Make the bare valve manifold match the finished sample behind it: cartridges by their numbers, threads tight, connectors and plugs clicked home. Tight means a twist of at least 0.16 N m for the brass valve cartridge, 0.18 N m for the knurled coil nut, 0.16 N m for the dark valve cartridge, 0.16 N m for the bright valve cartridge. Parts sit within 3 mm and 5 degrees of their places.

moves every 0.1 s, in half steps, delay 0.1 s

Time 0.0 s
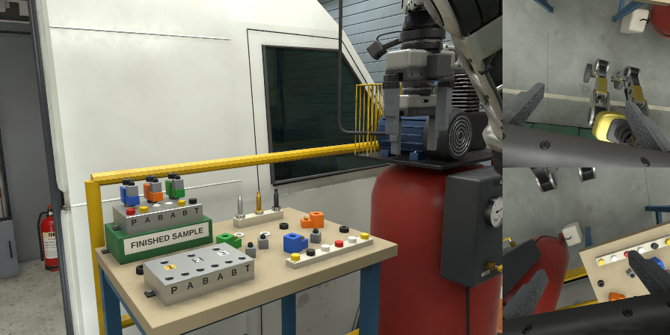C510 R592537477500600500412500453110e662490490 L568520415500600500588500547110e551477346

hold
R500494500 L500494500
R500482500e500482500 L500482500e500482500
R500464500e500464500 L500464500e500464500
R500452500e500454500 L500452500e500454500
R500448500e500454497 L500448500e502454501
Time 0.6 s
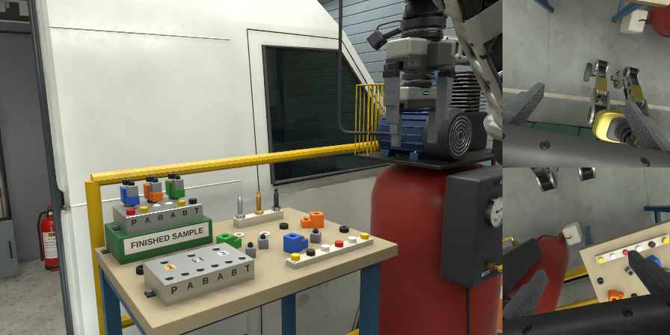C510 R592530477500600500412500453110e662484490 L568513415500600500588500547110e551471346

R500454500e498456499 L500454500e502456501
R500458500e500458500 L500458500e500458500
R500464500e500460503 L500464500e498460499
R500478500e500468503 L500478500e496468499
hold
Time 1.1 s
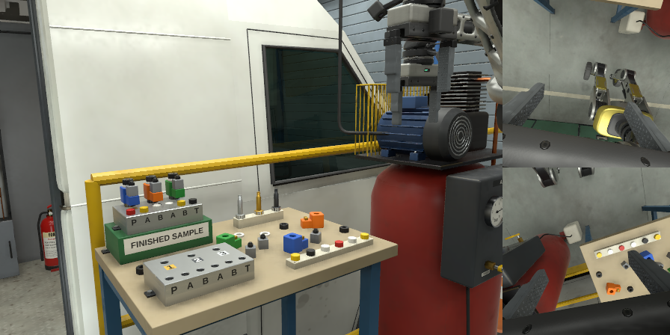C510 R592520477500600500412500453110e662473490 L568503415500600500588500547110e551460346

L500500500
hold
hold
hold
B500500502
B500500507
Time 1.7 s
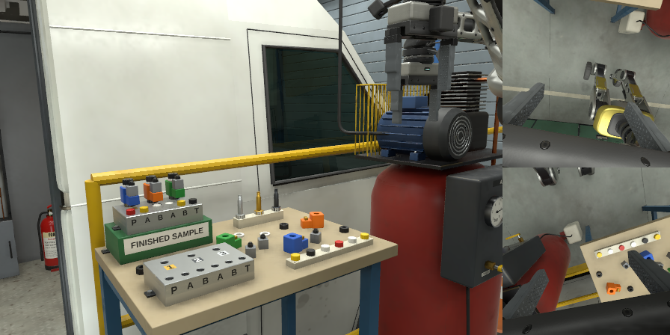C510 R592520477500600500412500453110e662472490 L568503415500600500588500547110e551460346

B500500514
B500500521
B500500529
B500500537
R498500499 B500500543
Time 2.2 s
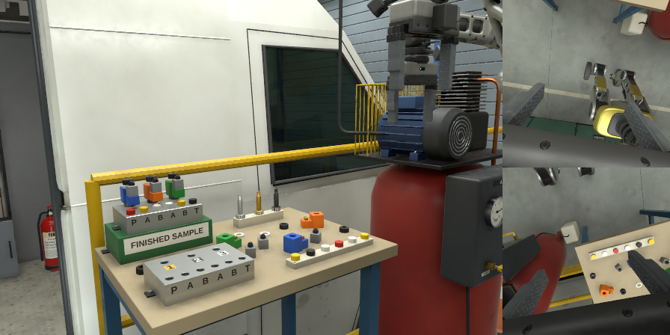C510 R586520472500600500415500447110e654472490 L567503409500600500585500553110e556460337

L500500497 B500500549
B500500555
B500500561
B500500566
B500500571
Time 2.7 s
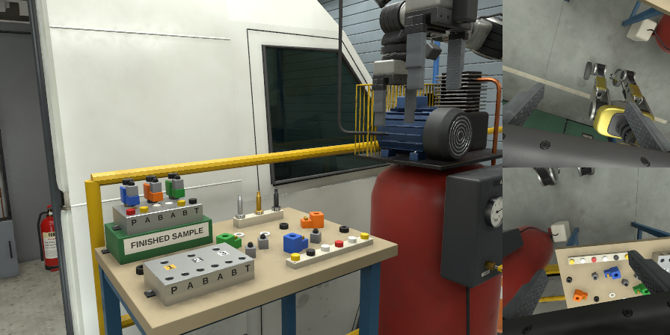C510 R571520457500600500428500431110e633472489 L566503391500600500572500569110e570460318

B500500575
R500498497 B500500578
B500500580
B500500582
B500500584
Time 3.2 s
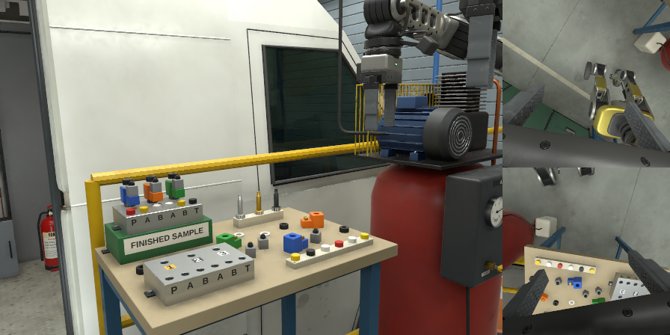C510 R557520432500600500451500413110e607472479 L571503367500600500549500587110e596460297

B500500584
B500500584
B500500584
B500500582
B500500580
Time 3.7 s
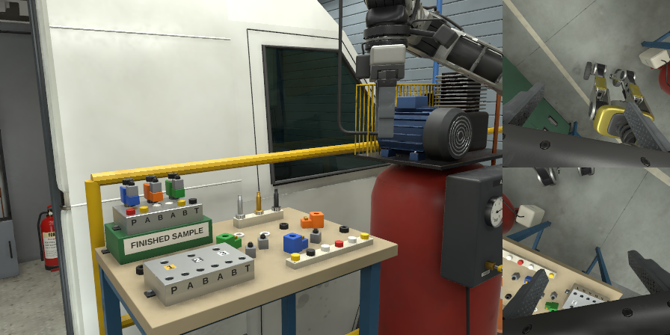C510 R550520400500600500481500402110e583472461 L584503343500600500519500598110e630460285

B500500577
B500500574
B500500570
B500500566
B500500561
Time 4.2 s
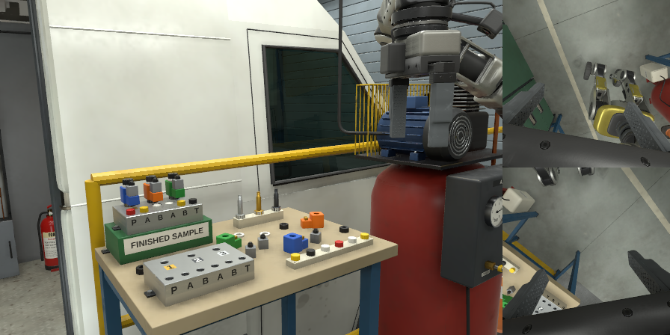C510 R553520372500600500509500400110e568472440 L601503326500600500491500600110e660460284

R499500502 B500500555
B500500548
B500500542
B500500536
B500500529
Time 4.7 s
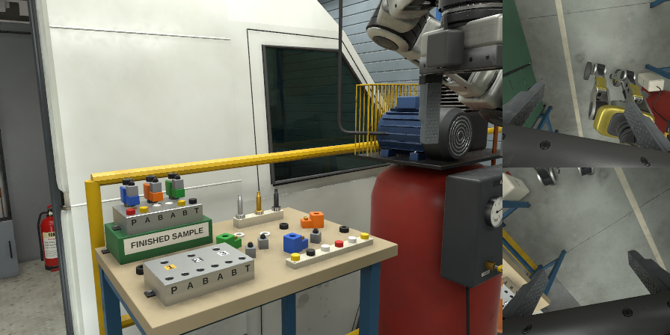C510 R559520354500600500527500404110e561472425 L615503318500600500473500596110e680460287

B500500521
R499500502 L497500500 B500500513
B500500506
R499500502 B504500497
B512500487
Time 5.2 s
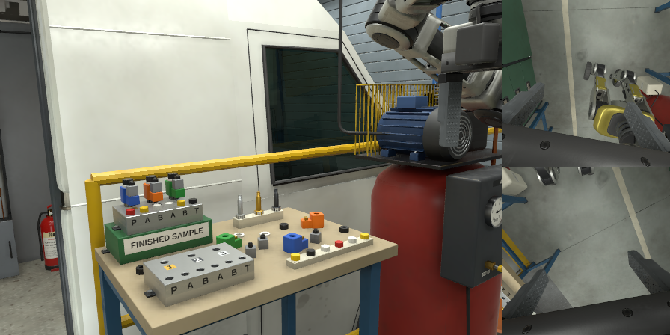C510 R561520349500600500533500405110e559472421 L619503316500600500467500595110e683460288

R497502500 L497500500 B523500476
B533499466
R494502501 B542498456
L496500502 B550497447
B557497440
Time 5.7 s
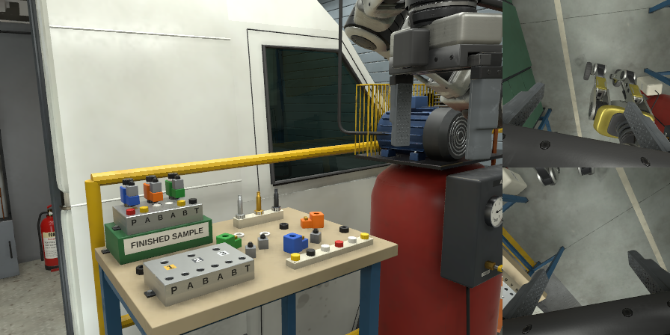C510 R541520356500600500521500402110e546472429 L594503316500600500479500598110e650460280

B562497435
R499502502 B566496431
B568495429
B568495428
L499500502 B567496429
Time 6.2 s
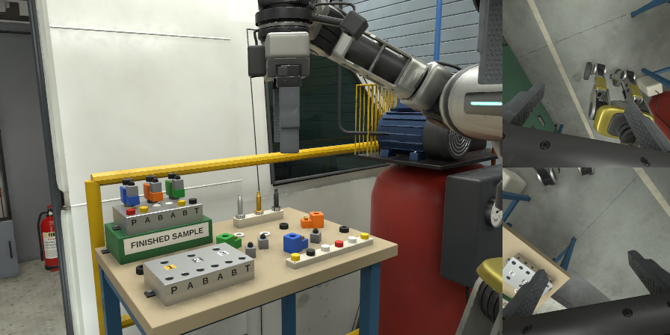C510 R500520379500600500496500400110e523473448 L542503326500600500504500600110e586460277

B564496432
B560496437
B554497443
B547498450
B539498458
